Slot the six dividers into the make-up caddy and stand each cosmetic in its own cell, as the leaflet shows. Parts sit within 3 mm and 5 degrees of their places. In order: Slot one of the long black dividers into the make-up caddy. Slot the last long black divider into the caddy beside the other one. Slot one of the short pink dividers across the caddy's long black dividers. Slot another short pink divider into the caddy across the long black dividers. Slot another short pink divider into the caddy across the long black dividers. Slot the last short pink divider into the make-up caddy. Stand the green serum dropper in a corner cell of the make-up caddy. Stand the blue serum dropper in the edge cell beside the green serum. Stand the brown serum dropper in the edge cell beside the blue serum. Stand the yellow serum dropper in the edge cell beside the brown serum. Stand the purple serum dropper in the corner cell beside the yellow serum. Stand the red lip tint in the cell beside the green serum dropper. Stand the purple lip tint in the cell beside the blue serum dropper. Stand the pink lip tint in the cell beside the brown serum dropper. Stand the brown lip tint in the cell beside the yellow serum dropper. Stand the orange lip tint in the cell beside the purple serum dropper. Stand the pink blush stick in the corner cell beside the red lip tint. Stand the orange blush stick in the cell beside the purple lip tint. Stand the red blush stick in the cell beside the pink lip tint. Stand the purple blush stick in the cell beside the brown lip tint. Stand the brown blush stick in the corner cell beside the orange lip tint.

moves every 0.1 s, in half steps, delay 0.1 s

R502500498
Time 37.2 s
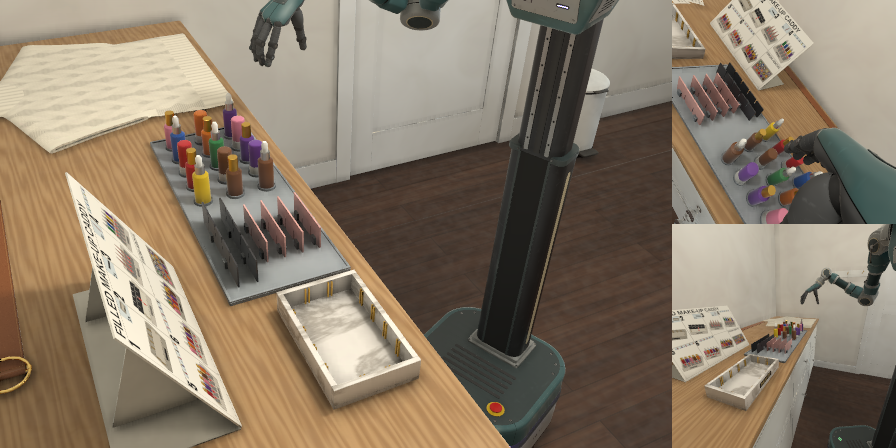C537 R474661620499600500434499424096t515488623i521606624m504606625r487607622l472604602e554651669

hold
Ri501500500r500489501l500498501
Ri502500500m501500500r500458494l502476507
Ri502500500m502500500r502437467l506446496
Rm502500500r503449447l507439468
Rr502477457l505461455
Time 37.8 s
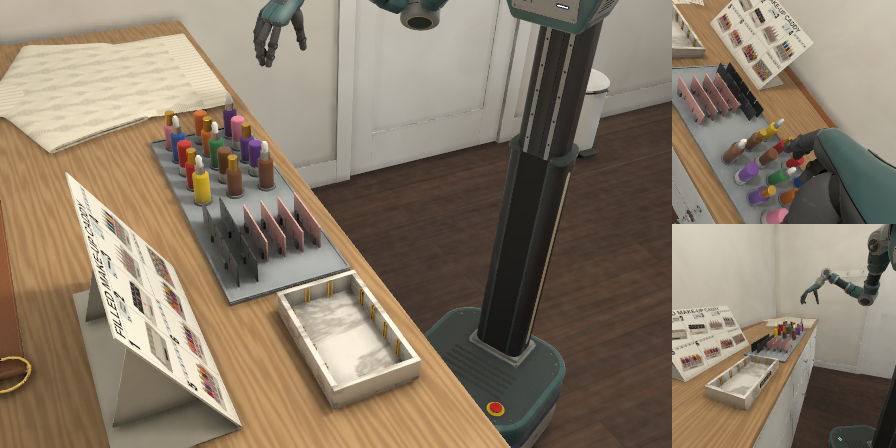C537 R474661620499600500434499425096t515488623i523605624m505606625r488550603l476563606e554651669

Rl501489465
Rr500500496l500500486
Rr500500498l500502495
R502502498r500500498l500501497
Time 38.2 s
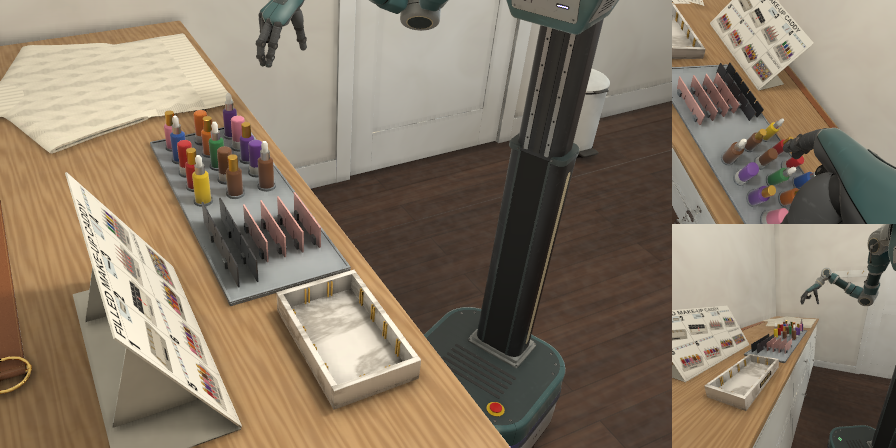C537 R474661620499600500434499425096t515488623i523606624m506606625r490540570l478538563e554651669

R502514498r500500498e498516500
R502532500r500500498e498534500
R502548500r500500498l501500499e500546500
R502556498e504548498
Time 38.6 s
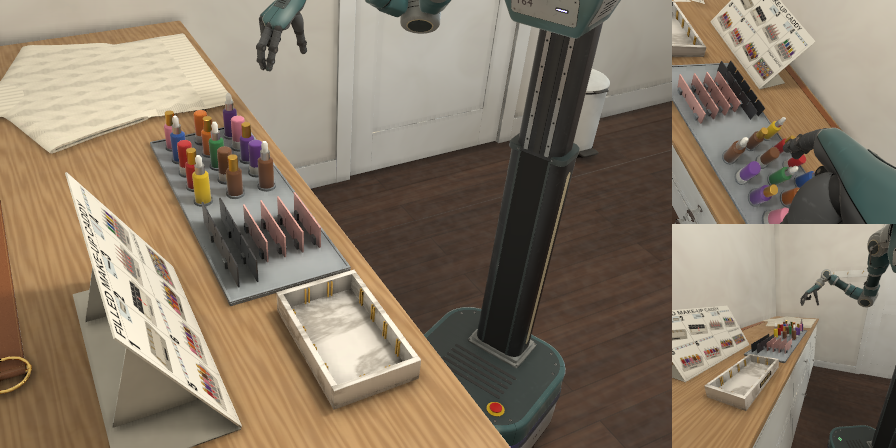C537 R474666620499600500434499425096t515488623i523606624m506606625r490540568l478539561e555657668

R502552498e502546498
R502544498r500501499e498544500
R502542498e498544500
R502542498e498544500
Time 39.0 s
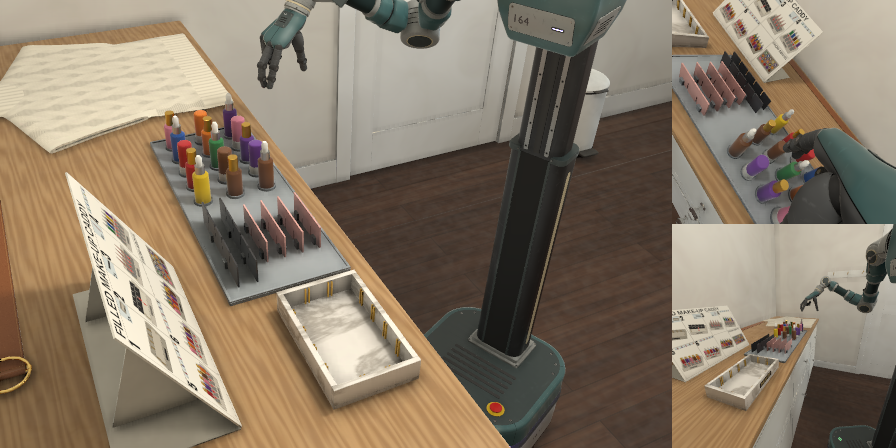C537 R474676620499600500434499425096t515488623i523606624m506606625r490540567l479539560e555666668

R502542498e498544500
R502538498e496542502
R502528498e492536502
Re494520502
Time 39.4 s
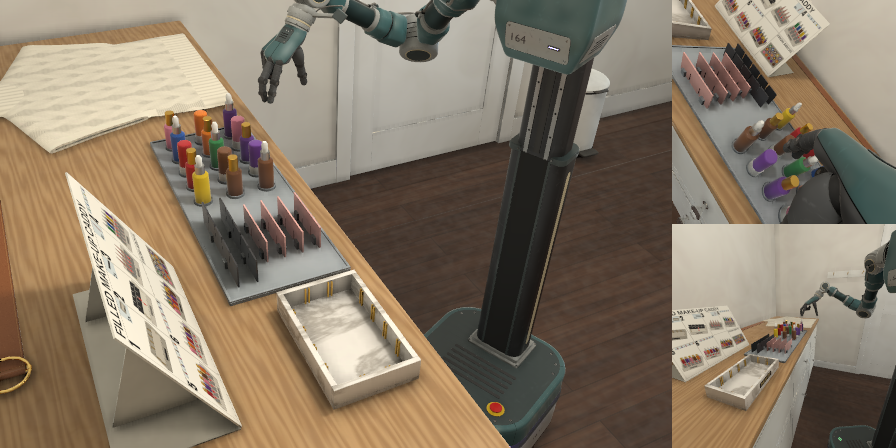C537 R474685620499600500434499425096t515488623i523606624m506606625r490540566l479539560e555675668

hold
hold
hold
hold
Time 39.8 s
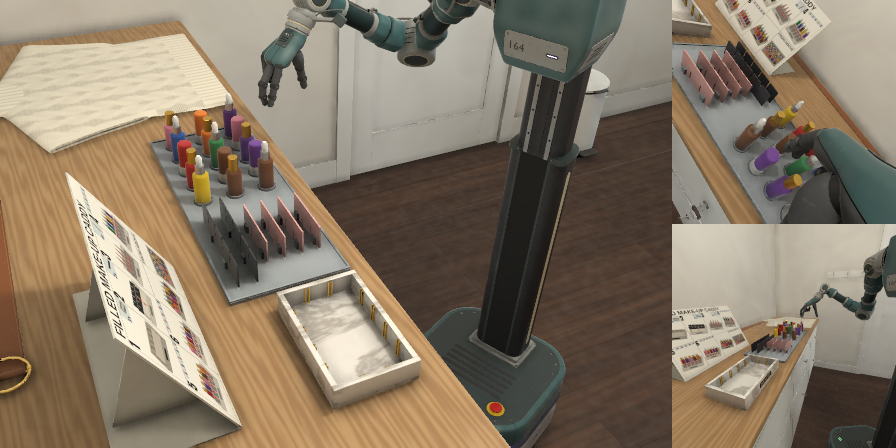C537 R474685620499600500434499425096t515488623i523606624m506606625r490540566l479539560e554675669

B501501499
B507507493
B517518484
B529530473
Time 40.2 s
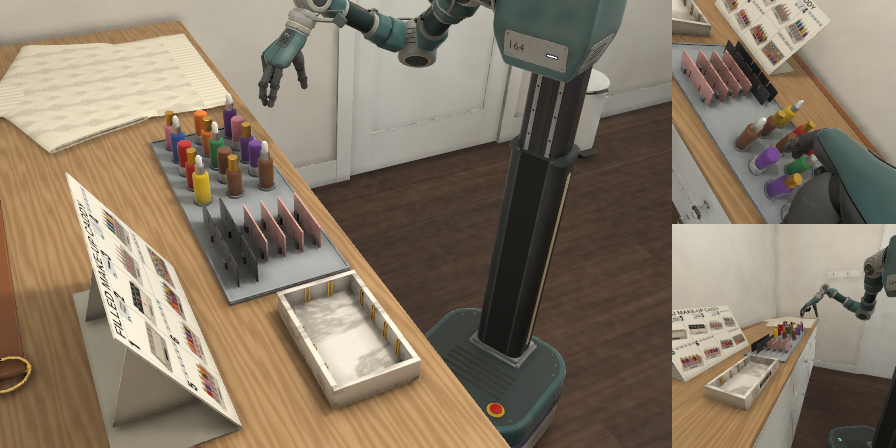C537 R475686620499600499433499426096t515488623i523606624m506606625r490540566l479539560e556675666

R502498490 B537539465
B542542462
B541541463
B535535467
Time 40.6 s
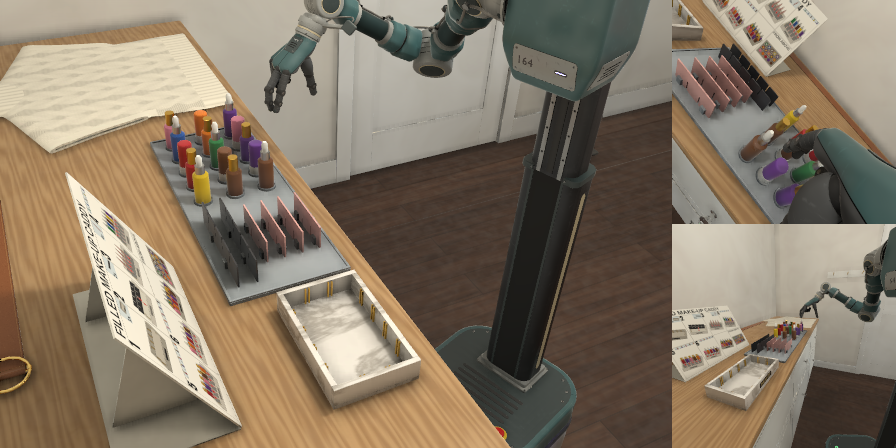C537 R480685609499600500426499433096t515488623i523606624m506606625r490540566l479539560e565675649

B525526475
B513514486
hold
hold
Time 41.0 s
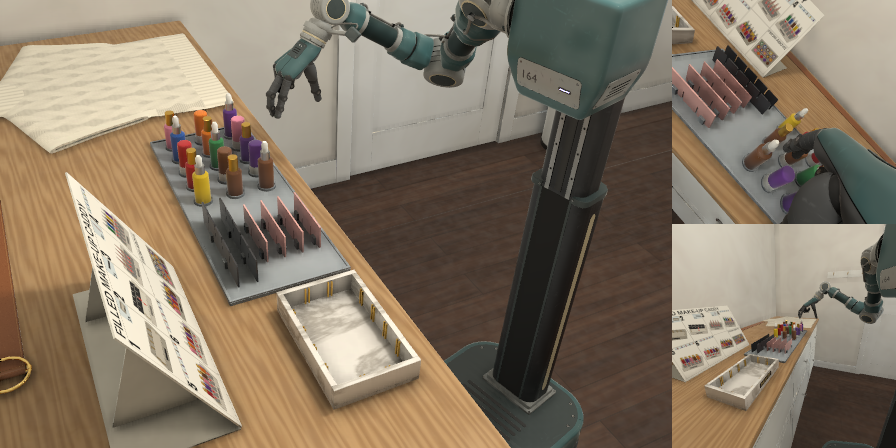C537 R481685606499600500423500437096t515488623i523606624m506606625r490540566l479539560e569675641

hold
hold
hold
hold
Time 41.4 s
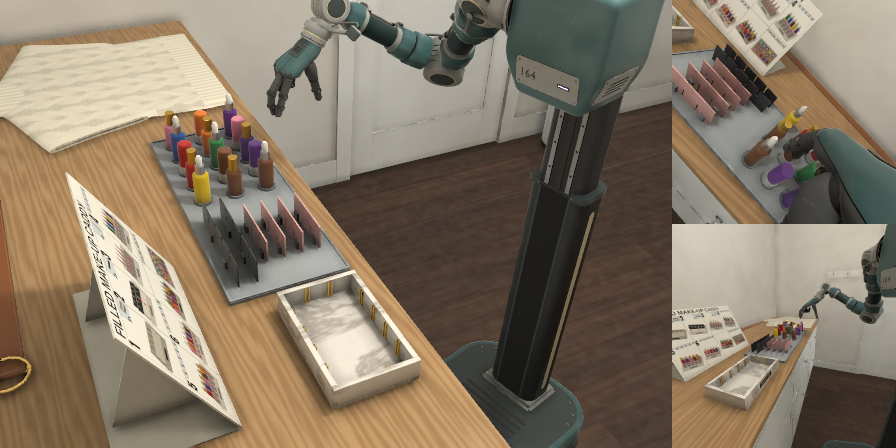C537 R481685607499600500423499436096t515488623i523606624m506606625r490540566l479539560e568675641

hold
hold
hold
hold
R490502472500502500500t500502501i500498501m500498500
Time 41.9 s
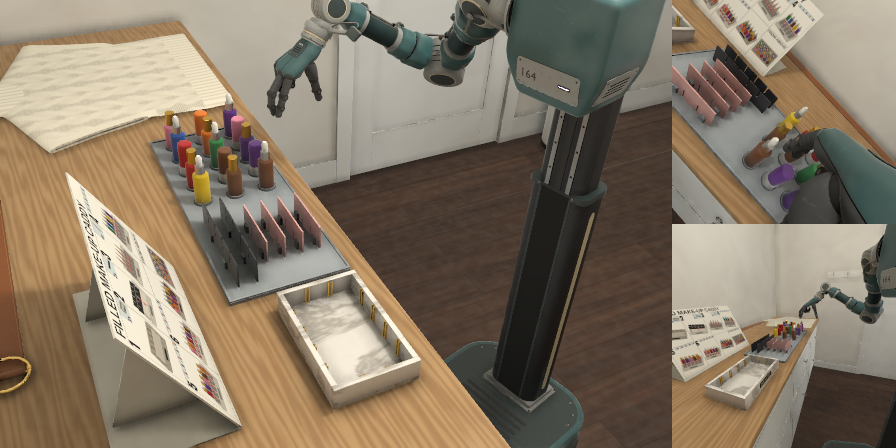C537 R481685607499600500423499436096t515488623i523606624m506606625r490540566l479539560e569675641

R477506444500504500500t500506502i500494502m500497501r500500499l500500499
R463510417500504500500t500502501i500495501m500498500r500500499l500499500
R458514403500506500500t500505501i501493500m500494500r500499500
R456514395502508500500t500505500i501495499m500489499r500500501
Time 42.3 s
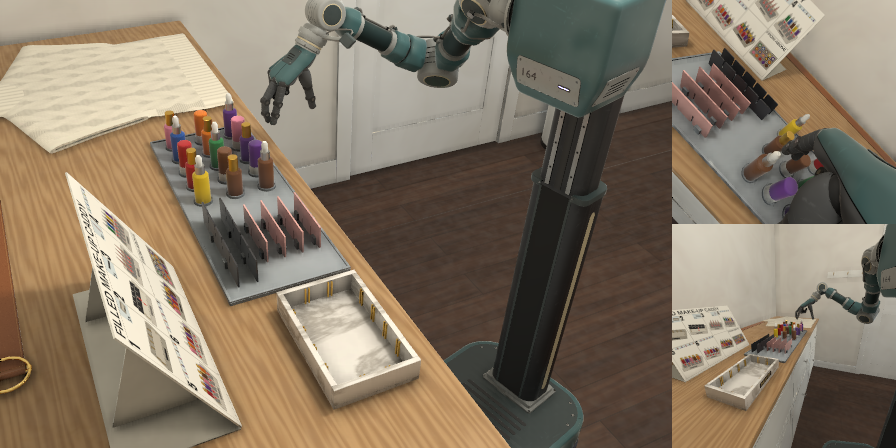C537 R476687595500600500421500438095t515491624i523600626m506604626r490540566l479539559e559676638

R456514395502510502500t500508501i500495500m500489500
R456512395500510502500t500510500i500495500m500488500
R456514395498512502500i500492500m500494500
R456512393498512502500i500489500m500491500
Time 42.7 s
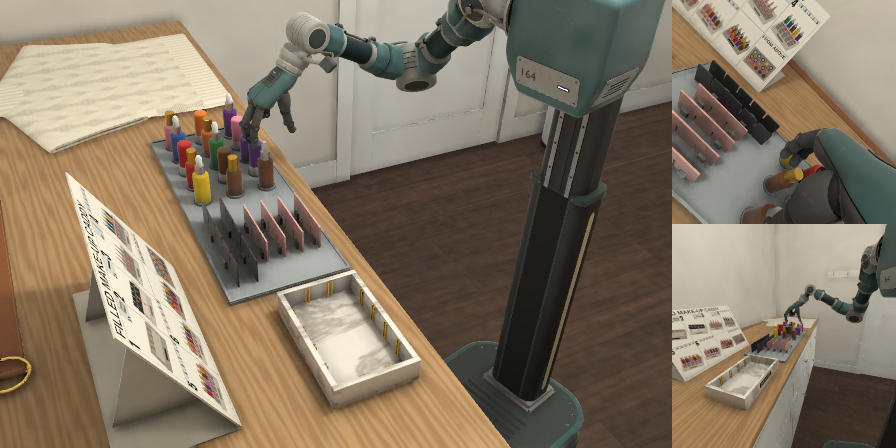C537 R466690574500600500417500444074t515502627i524592626m506589625r490540567l479539560e544676631

R456514393500510502500t500503498i500488500m500493500r500500499e433512427
R456512395500510500500t500509500i500488500m500489500e437514417
R458514395500510500500t500512500i500488500m500488500
R458518395500510502500t500512500i500488500m500488500
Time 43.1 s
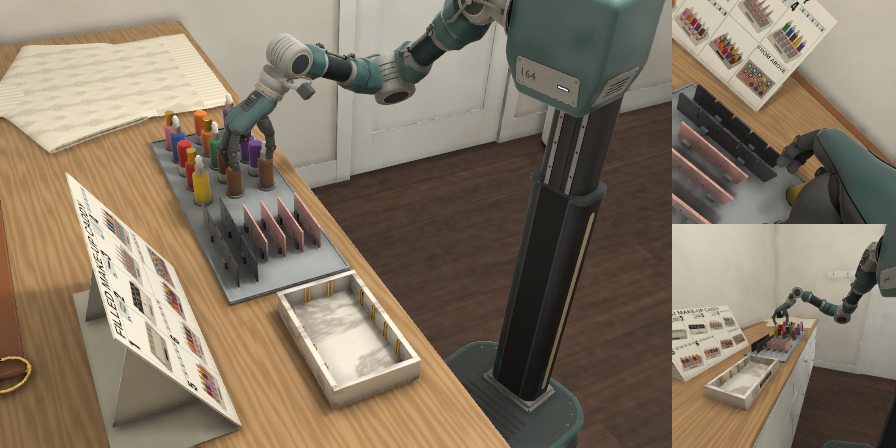C537 R456693554501600500413501451054t515509625i524578625m506579625r490540566l479538560e530678615

R460524397498510502500t500510500i500494500m500488500
R462538403498508502500t500510500i500494500m500495500
R467550413500508502500t500510500i500494500m500495500
R477560438t500511500m500495500
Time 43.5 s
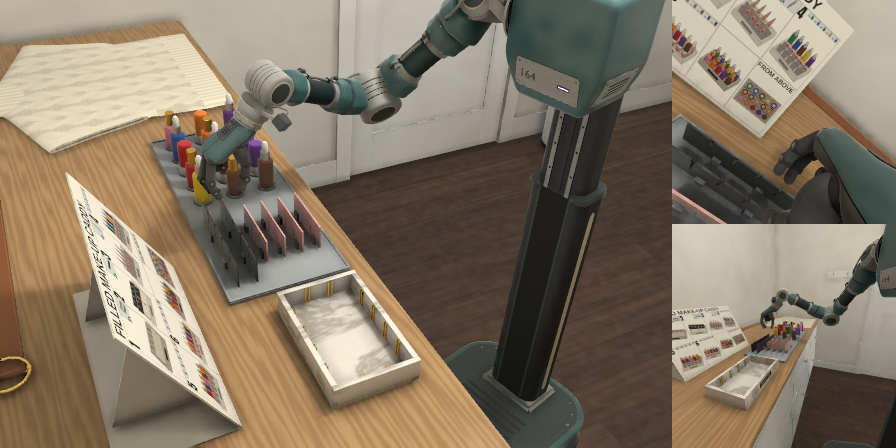C537 R447700534500600500410500456030t515522625i524568626m506567625r490540566l479538560e523680597

R489560462500504502500t500505500i500495500
R498542486t499505500
Rt500507498i499495499m500496499r500500499l500501499
R502502502498500500500t501514496i499493498m500493497r500500497l501500497
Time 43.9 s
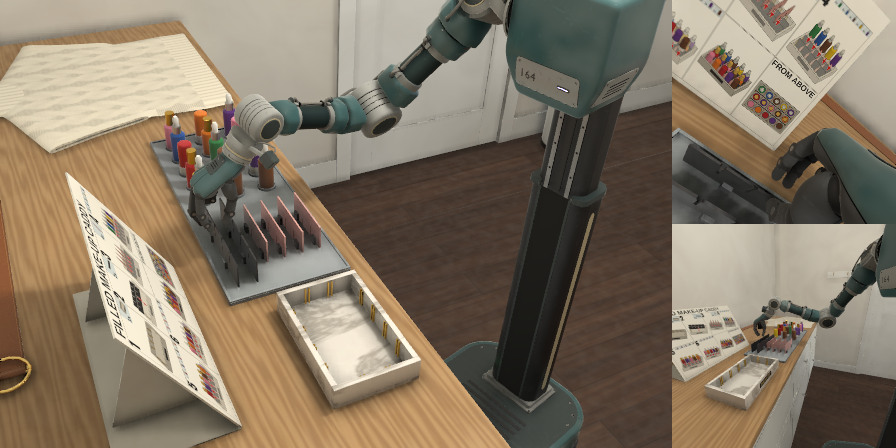C537 R444710527500600501409500458016t515530625i524562626m506562625r490540566l479539560e524682593

R502500500t500501500i500501500m501500500r500500501l500501500
Ri501503501m500503501r500500501l500500501
R504504500t499493502
R504518504
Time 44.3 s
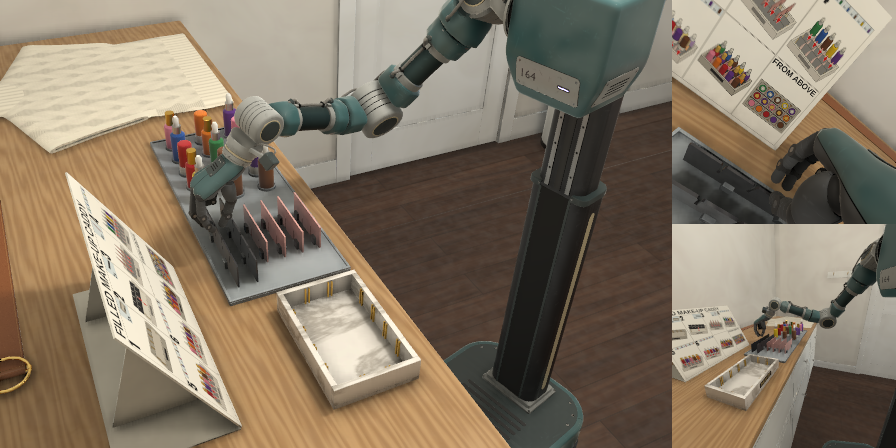C537 R444710527500600500409500458012t515534624i524561625m506561625r490540566l478539559e525682593

R504530506500502500500
R504536506
R504528502t500505500i500494500m500495500
R504518500
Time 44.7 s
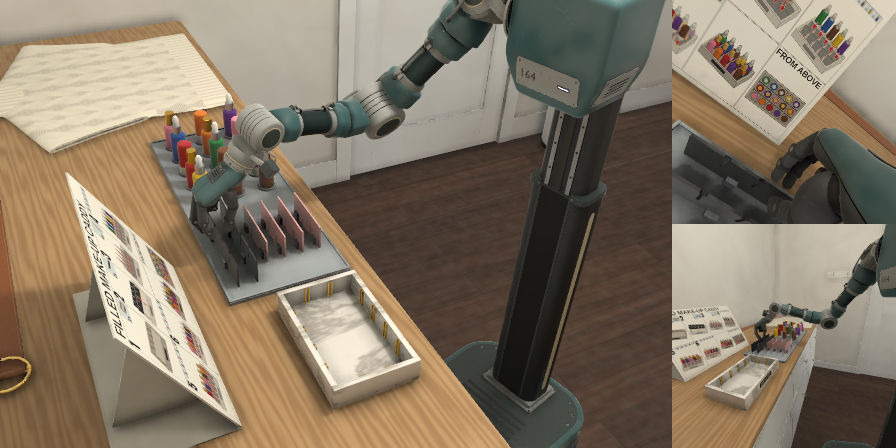C537 R444716528500600500409500459014t515532624i524561626m506562625r490540566l478539559e527683593

R502508498t500505500i500493500m500495500
Rt500504500i500493500m500495500
Rt500504500m500495500
Rt500503500i499497499m500495500
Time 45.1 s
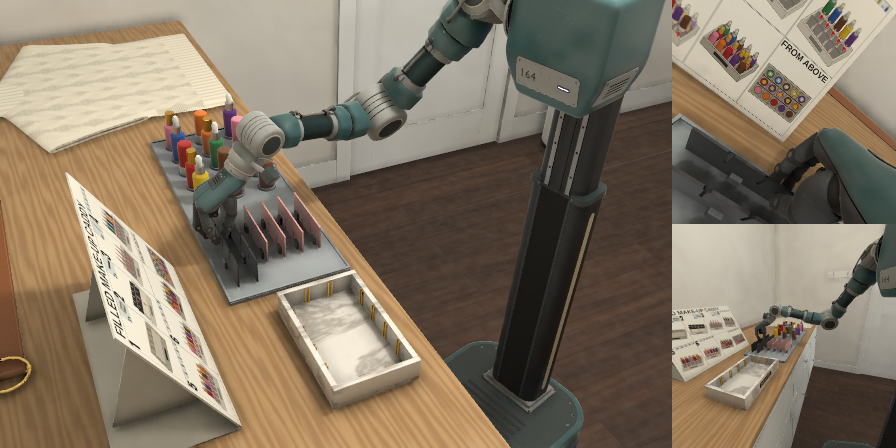C537 R444718528500600500409500459001t515538625i525554627m506555626r490540566l478539559e527683593

Rt501504498i498496498m500499499
Rt501509497i498495498m500498498r500501498l501500498
Rt501513495i499495498m500497497r500500497
R504486502t501512496i499496498m500498498l501501497
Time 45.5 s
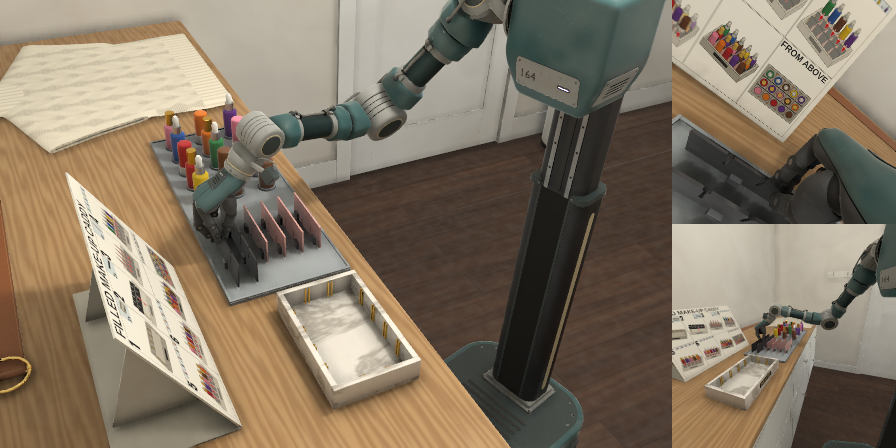C537 R444718528500600500409500459000t515537625i523551626m506552625r490540565l479539558e527683593

R504462502t501511496i499497498m500499499r500500497
R506432498t501510497r500500497l501500498
R512410490r500500497l500500498
R530412474t502509497i500498499r500500497l500500498
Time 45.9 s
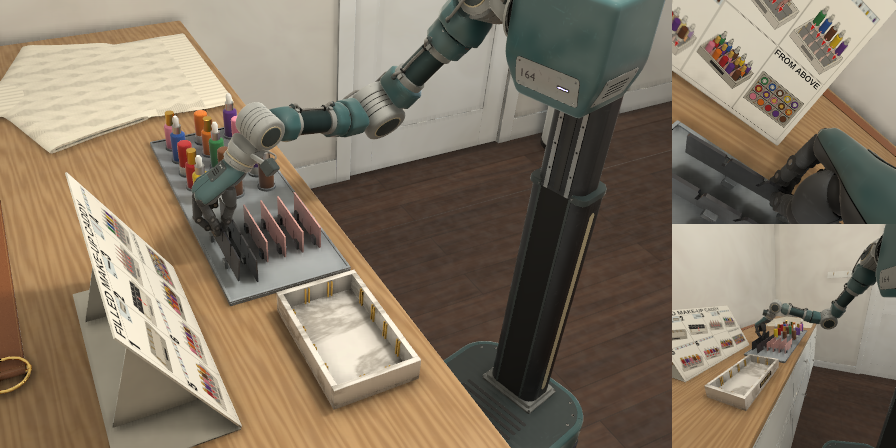C537 R445709528500600500409500459000t514538624i523550625m506554625r490540561l479540556e524682593

R559436451502500502500i500500499l500500498
R581466431504500502500r500501497l500501498
R589484423l500501498
R589494425504500500500l500501498
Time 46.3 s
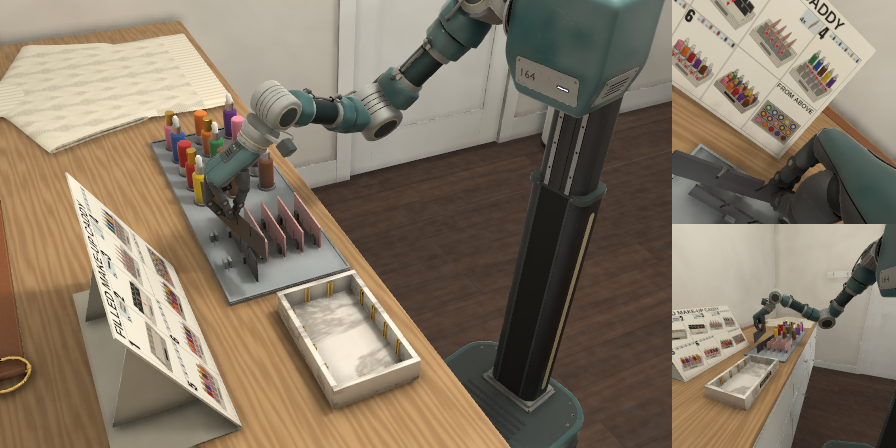C537 R457698517499600501409499459000t514538624i523550625m506554625r490541558l479540553e526683586

R591498425504500500500
R591498425504500502500r499501499l500501499
R591498423504500502500
R591498423504500502500
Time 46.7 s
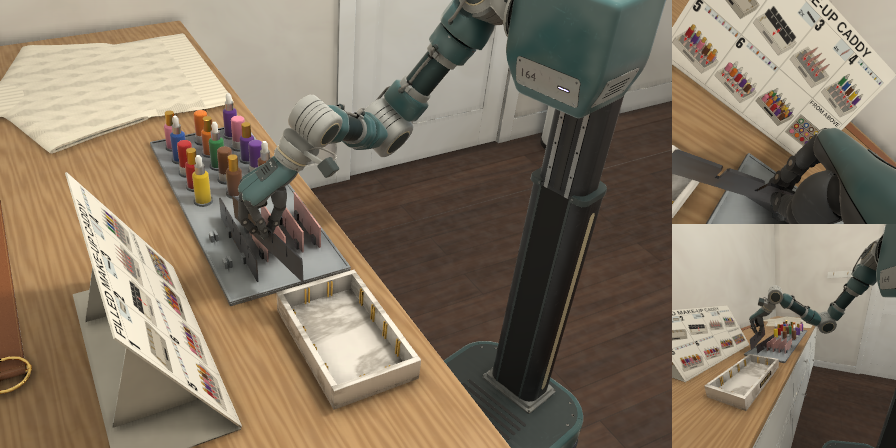C537 R474698502498600503409500460000t514538624i523550625m506554625r490541557l478541551e531687576

R591496423506498502500t503509497r500502499e517504440
R591496423e497490450
R589498425504500500500e477476456
R587500425504500500500e473470454
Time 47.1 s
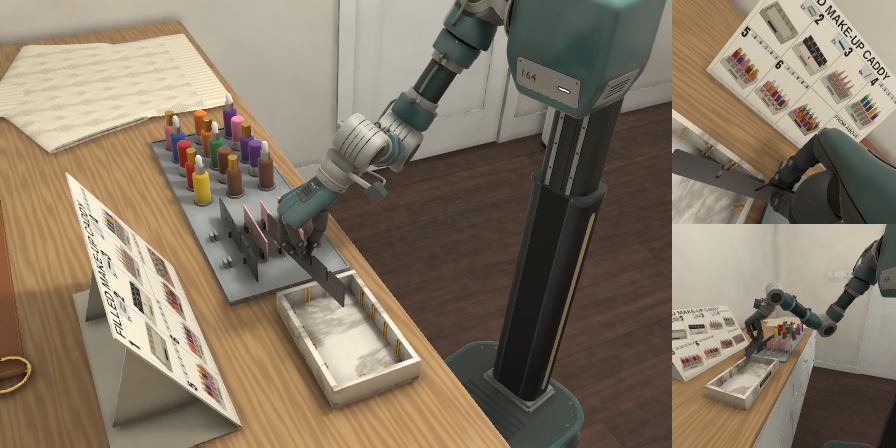C537 R492697486497600506409500459000t514538624i523550625m506554625r490543556l478542551e531686565

R589500425504500502500e495478440
R581508433e519492440
R567522447e529502454
R541526469
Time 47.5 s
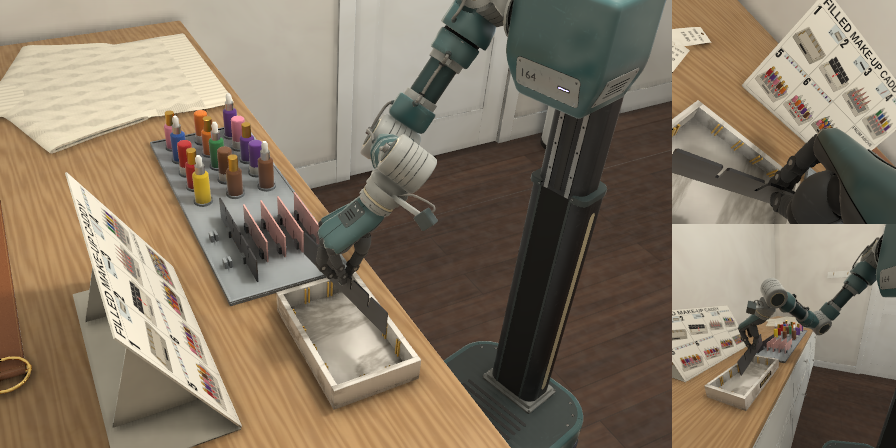C537 R508699472496600509409500459000t514538624i523550625m506554625r490543556l478542551e533683554

R518516486500500500500
R506502498
Ri501501500
hold
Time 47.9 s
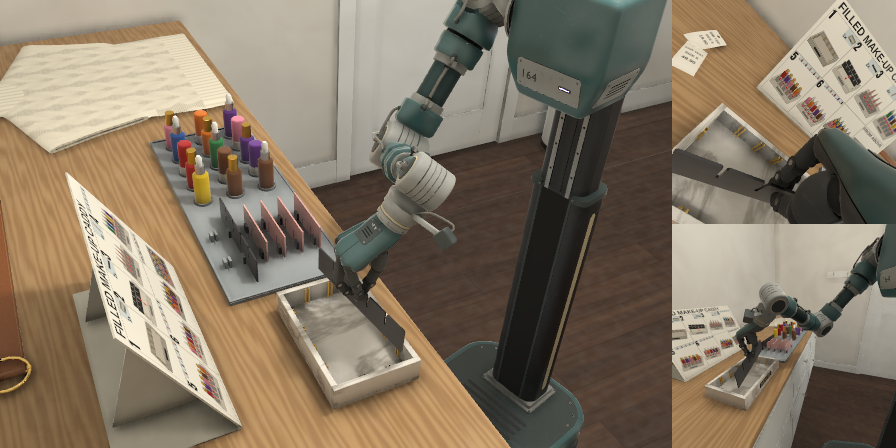C537 R512702469496600509409500459000t514538624i523550625m506554625r490543556l478542551e534683553

R502500500
hold
R502504500500506502500
R506512502498516506500
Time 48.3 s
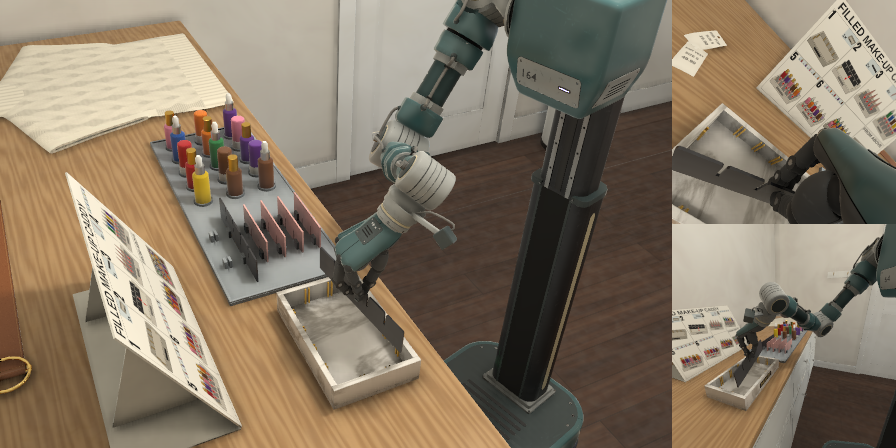C537 R512702469496600509409500459000t514538624i524550626m506554625r490543556l478542551e535684553

R508518502498524508500
R508520502498528508500
R504516500498522506500t503510497
R502512500
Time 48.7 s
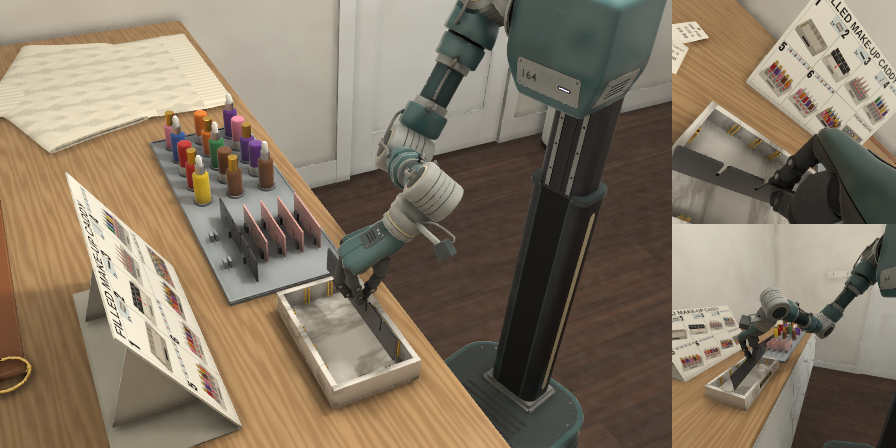C537 R512705470493599508403495475000t514538624i524550626m506554625r490543556l478542551e539685551

R496506498500502502500
R494502496
R496502496
R502502498
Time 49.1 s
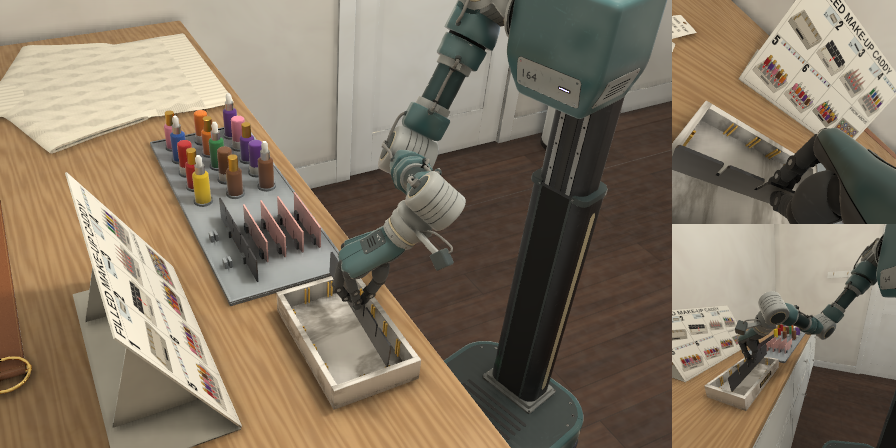C537 R511707469492599508403494477000t515538624i524550626m506554625r490543556l478542551e539685551

R508502500
R512502502
hold
R504502498
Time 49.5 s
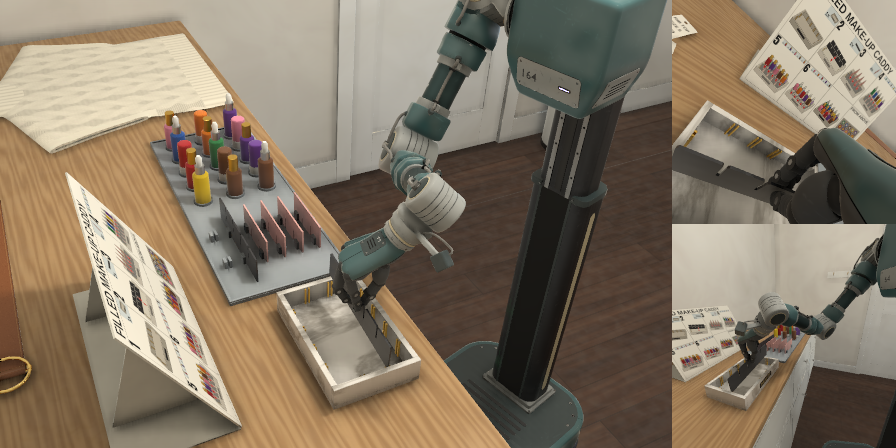C537 R512708469492599508403494477000t515538624i524551626m506554625r490543556l478542551e539685551

R498506498498500500500
R498510498496500498500
R502510500496500498500
hold
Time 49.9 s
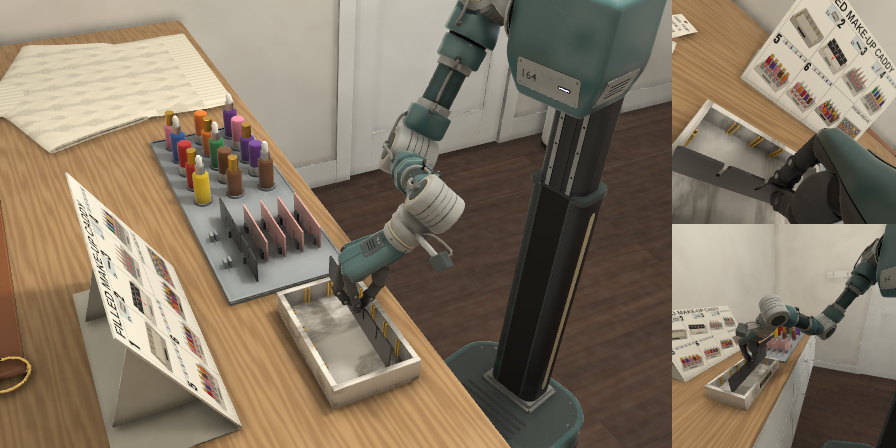C537 R511709469493600506403495477000t514538624i524550626m506555625r490543556l478542551e539686552

hold
R504500498
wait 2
R506502500498502500500
R508504500496504502500
R508506500494504502500
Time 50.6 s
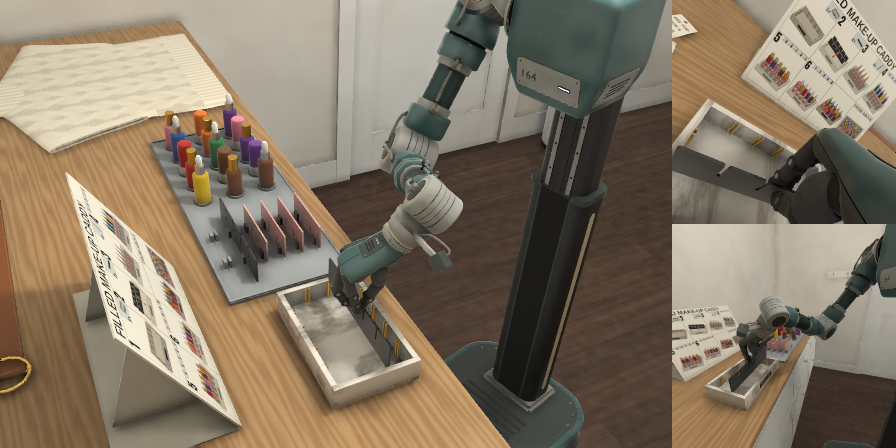C537 R512710470493600505403494478000t514539624i524550626m506555625r490543556l478542551e540686552

R504504500496500500500
R500504498496496498500t505509497m499496498
R498502496498494498500
hold
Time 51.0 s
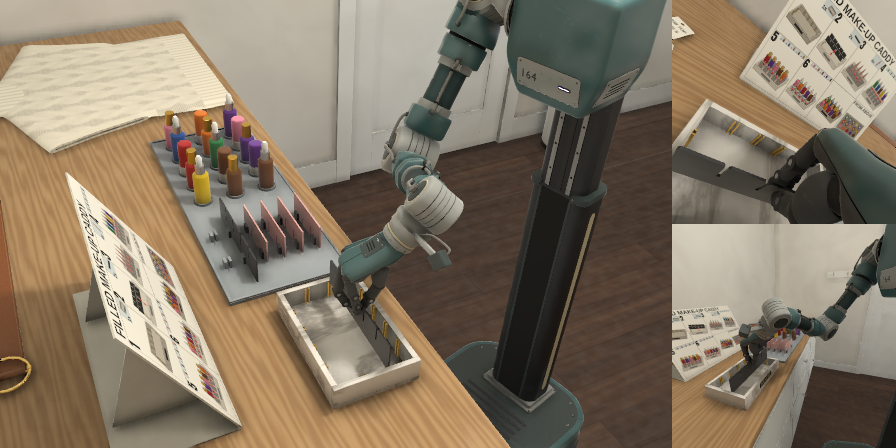C537 R511711470493600502403494478000t514539624i524550626m506555625r490543556l478542551e540687554

R506500498498500500500
R508502500496504500500
R510502500498506500500
R508502500498502500500
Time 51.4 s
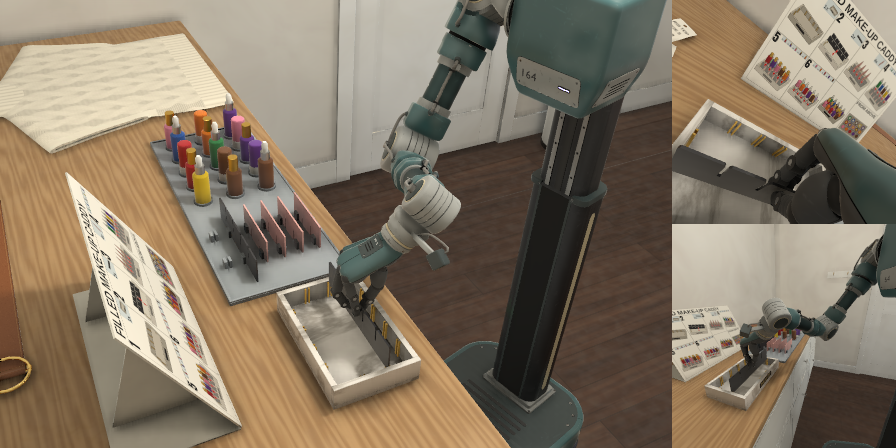C537 R512711470494600501402494479000t514538624i524550626m506555625r490543556l478542551e541688555

R504504498498498500500
R502506498
R502506498
R504504498
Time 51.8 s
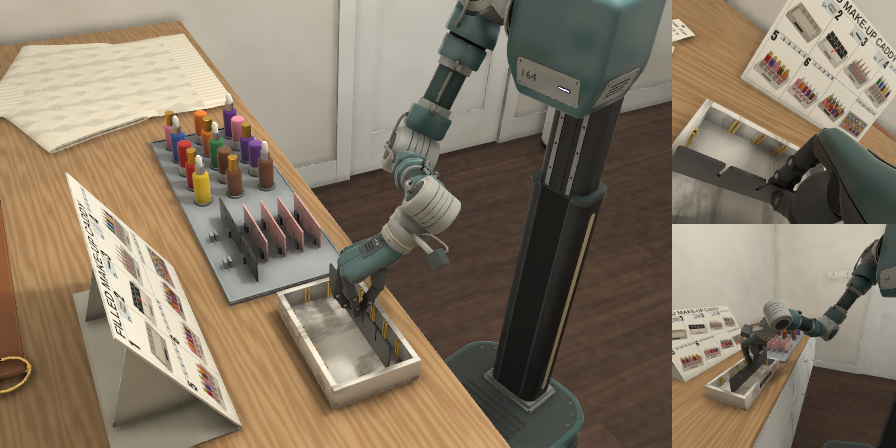C537 R512712470494600500402494479000t514539624i524550626m506555625r490543556l478542551e541688555

hold
hold
hold
R504512498
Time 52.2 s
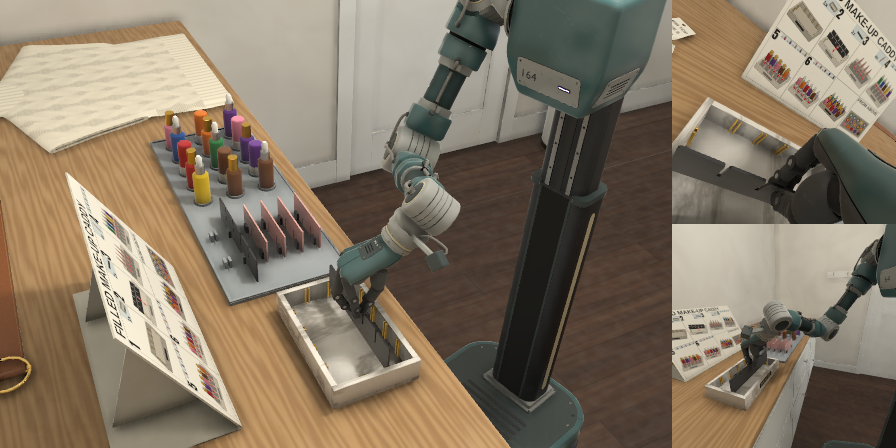C537 R512712470494600500402494479000t514539624i524550626m506555625r490543556l478542551e541688556

R504524500498498500500
R504528500
R504522498
R504518498
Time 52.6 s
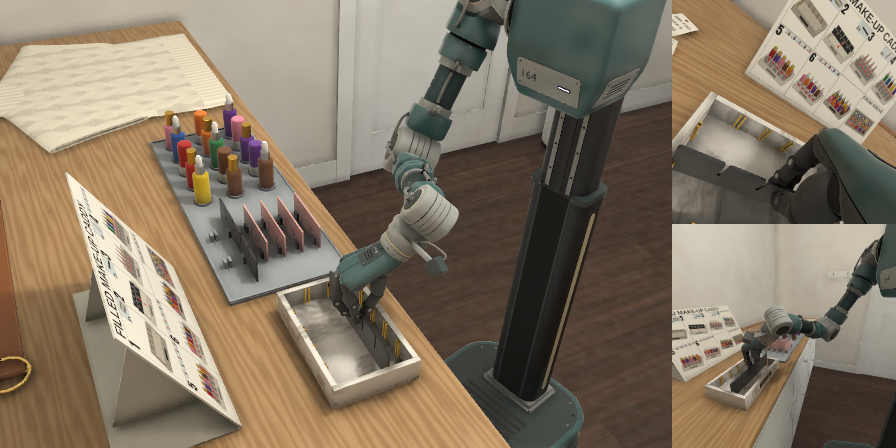C537 R512717470494600499403494478000t514539624i524551626m506555625r490543556l478542551e542689557

R504512498
hold
R504502498
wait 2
Rt503507498m500497499
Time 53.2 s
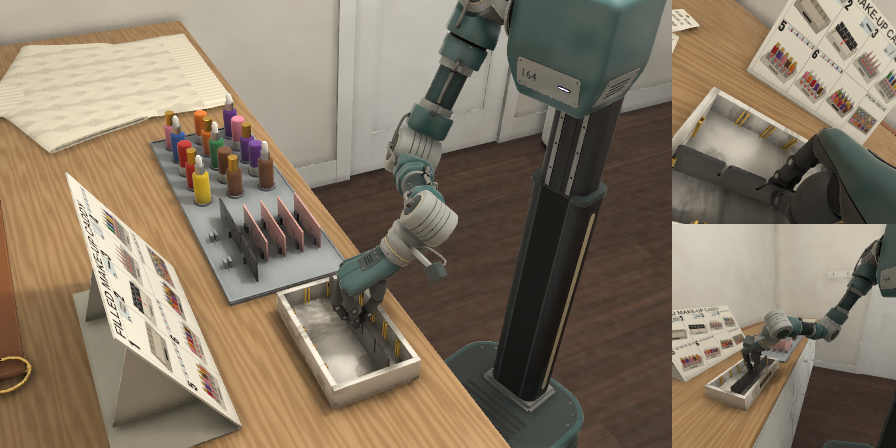C537 R512719470494600499403494478000t514538624i524550626m506555625r490543556l478542551e542689557

Rt501502499m500499499
Rt500499500i500501500m500501500
Rt500499500i500502501
Rt501498500i500504501m500502500
Rt501498500i501507502m500503500
Rt501495500i500508500m500506500r500499501l500499501
R502498502i500510499m500504500r500499502l500500503
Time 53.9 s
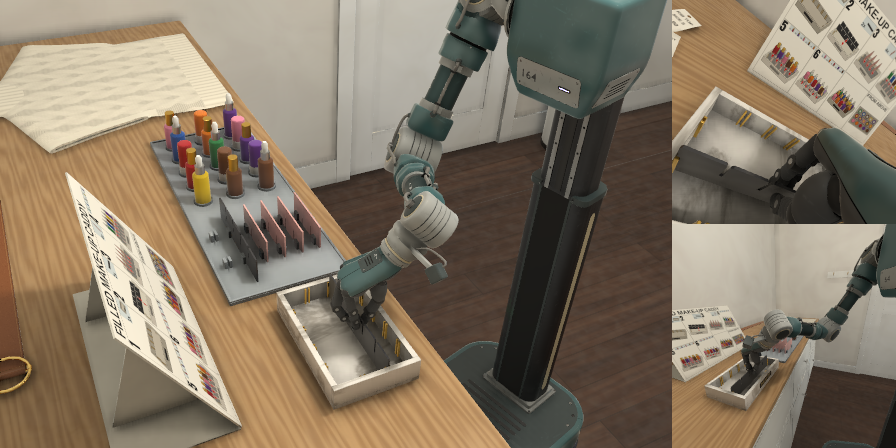C537 R512719470494600499403494478005t514535624i524554627m506558625r490543556l478542551e542689557

Rt501498501i500510500r500498506l500499504
Ri500504499r500499504l501498506
Rr500499507
Ri500498499m501501501r500499505l500500502
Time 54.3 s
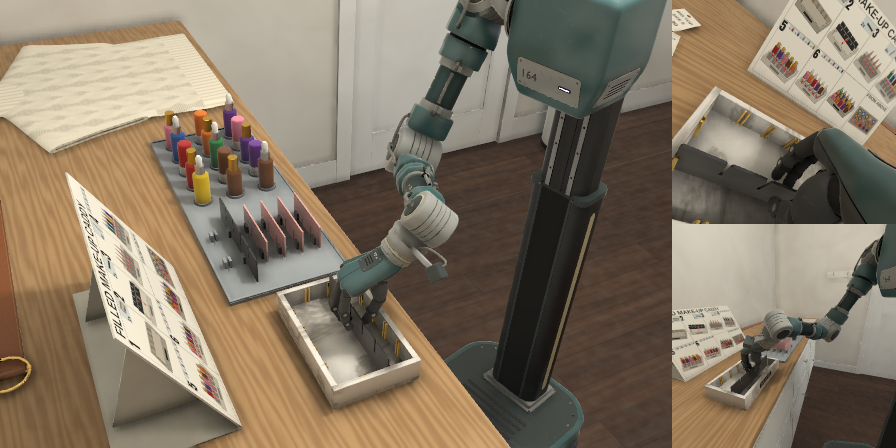C537 R512719470494600499403494478014t515532625i524562626m506561625r490541561l478540556e542689558

Rr500499503l500500502
Rr500500502
Rr500500501
hold
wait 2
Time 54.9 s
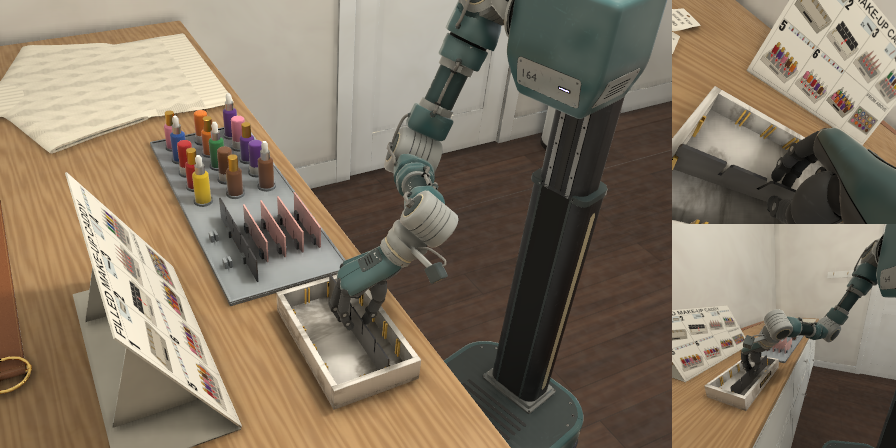C537 R512719470494600499403494478014t515533625i524561625m507562626r490540566l478539559e542689558

R504498500
hold
hold
R504500500
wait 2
R502468500e488492492
R498438504e480486488
R480418522500498500500e468484501
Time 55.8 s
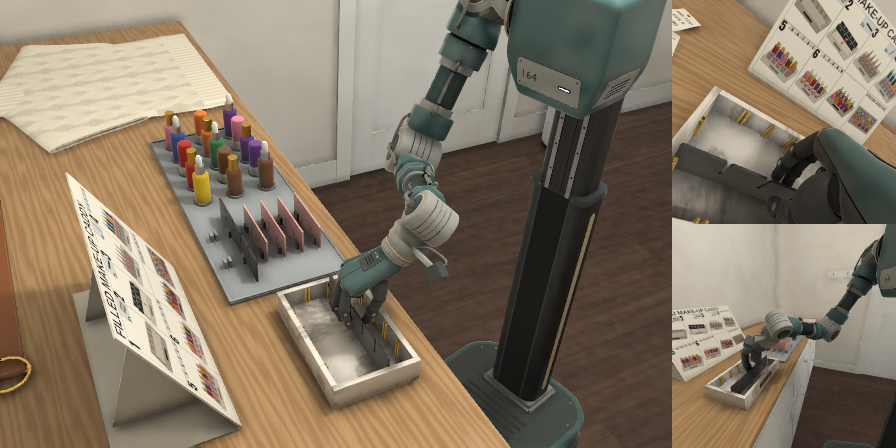C537 R512715470494600499403494478014t515533625i524561625m507562626r490540566l478539559e540688557

R459426545502496498500e460488523
R437446567502494498500e453490551
R425472581500494496500e455492573
R419490587500492496500e459492587
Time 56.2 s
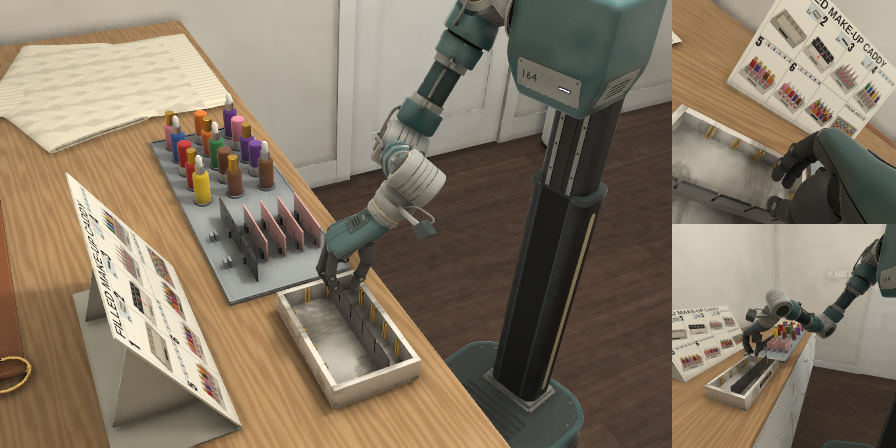C537 R502702480495600499403495475014t515533625i524561625m507562626r490540566l478539559e532686566

R419496587500492498500e463490589
R419498587500492498500e467486589
R419500587500492498500e471480590
R419498587500492498500
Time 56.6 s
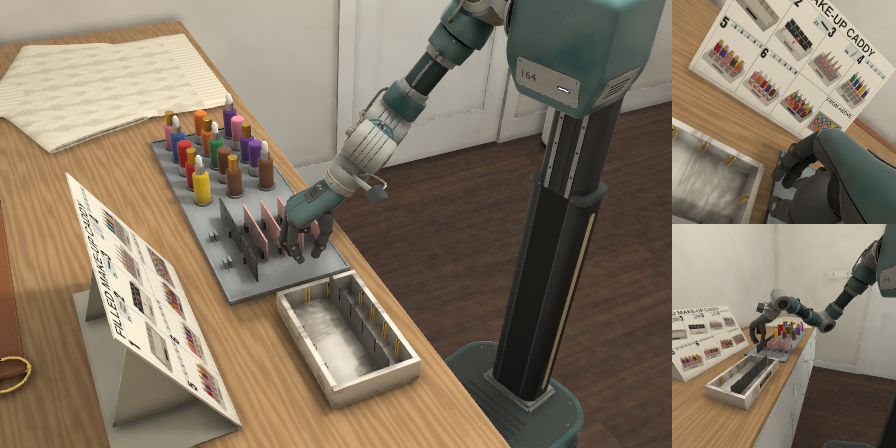C537 R486701498497600499405497470014t515533625i524561625m507562626r490540566l478539559e525683584

R419498587500492498500
R419498587500492498500
R421502587502492498500
R421508585500492498500
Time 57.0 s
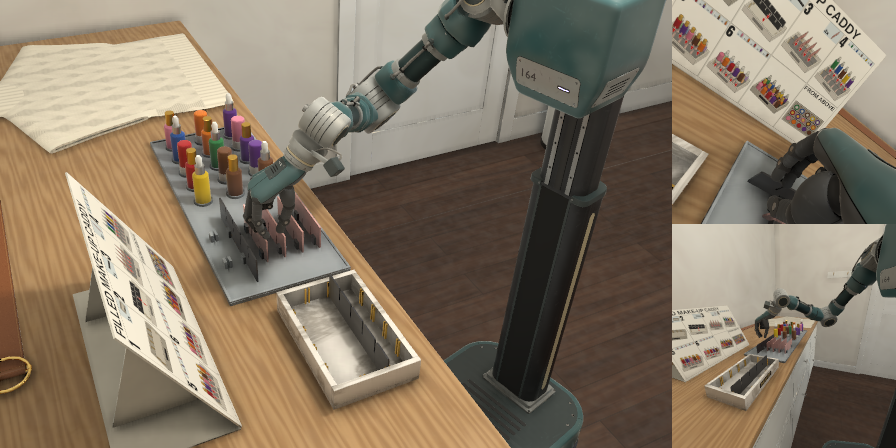C537 R469701516499600499407498464014t515533625i524561625m507562626r490540566l478539559e521678600

R425520581500494498500
R443536563500494498500
R465548541
R486536518
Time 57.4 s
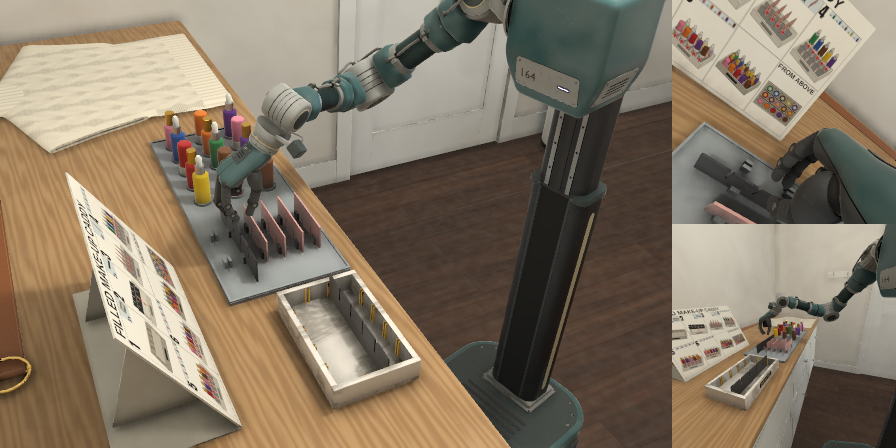C537 R455707531501600499409500459014t515533625i524561625m507562626r490540566l478539559e521674610

R496514506
hold
hold
R504512500
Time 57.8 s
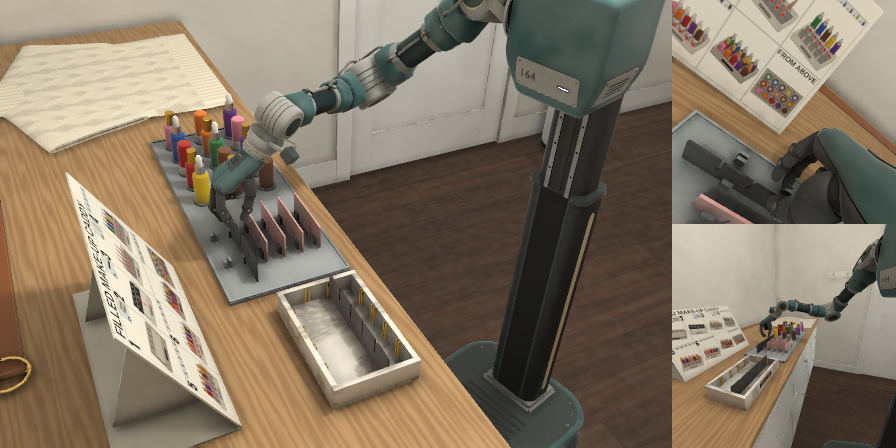C537 R453710532500600499409500459014t515533625i524561625m507562626r490540566l478539559e522674610

R504526498500498502500
R504534498
R502532498t500505499i500498500m500496499
R502522500t500507499i500495500m500494499
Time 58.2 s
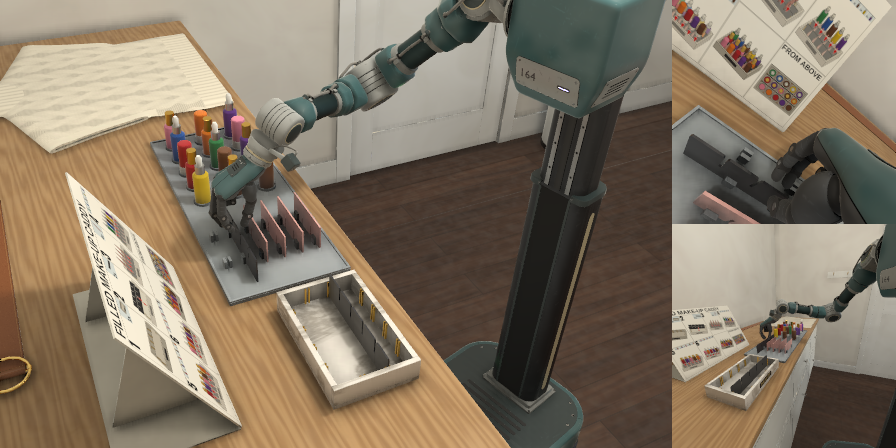C537 R453715532500600499409500459014t515533625i524561625m507562626r490540566l478539559e523676610

R504512500m500495500
Rt500504500i500495500m500496500
R504500498t500503500i500495500m500496500
Rt500503500i500495500m500495500
